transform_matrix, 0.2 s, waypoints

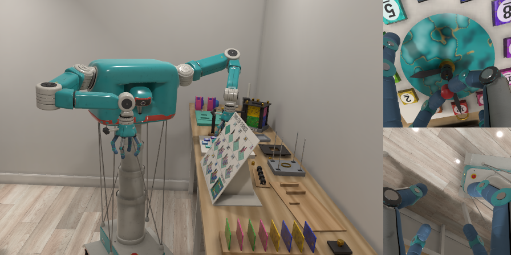R 411 -196 126, 0 0 -100, -78 62 0, 67, tips 0 -40 123, 41 0 123, 0 40 123, -40 0 123. L 252 446 86, 0 -1 -100, -100 -2 0, 9, tips 0 11 110, 75 0 122, 0 -11 110, -75 0 122. Base. Camera 1713 -712 665, -81 51 -29, 52 85 6
right matrix: -0.624 -0.781 0.004 0.411 -0.781 0.624 0.004 -0.196 -0.006 -0.001 -1.000 0.126; gripper: 0.067; thumb: 0.000 -0.040 0.123; index: 0.041 0.000 0.123; middle: 0.000 0.040 0.123; ring: -0.040 0.000 0.123
left matrix: 0.021 -1.000 -0.002 0.252 -1.000 -0.021 -0.007 0.446 0.007 0.002 -1.000 0.086; gripper: 0.009; thumb: 0.000 0.011 0.110; index: 0.075 0.000 0.122; middle: 0.000 -0.011 0.110; ring: -0.075 0.000 0.122
base: 0.000 0.000 0.000

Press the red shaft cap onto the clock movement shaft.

right index: 0.040 0.000 0.123
left matrix: 0.022 -1.000 -0.003 0.251 -1.000 -0.022 -0.006 0.445 0.006 0.003 -1.000 0.084; gripper: 0.000; thumb: 0.000 0.006 0.107; middle: 0.000 -0.005 0.106; ring: -0.076 0.000 0.121
